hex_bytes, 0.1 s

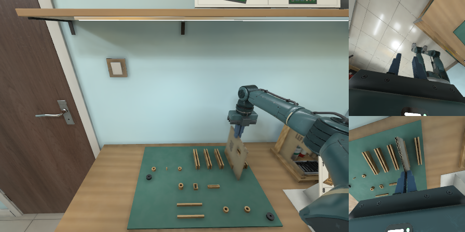R 297 432 569, 0 100 -1, 100 0 1, 5. L -433 245 22, 0 100 0, 91 0 41, 31. Base. Head -24 30. Camera 622, 0 50 87, 100 0 0

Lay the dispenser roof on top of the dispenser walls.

7FE801740800800800F3A800800800800800800B8A800800800800800
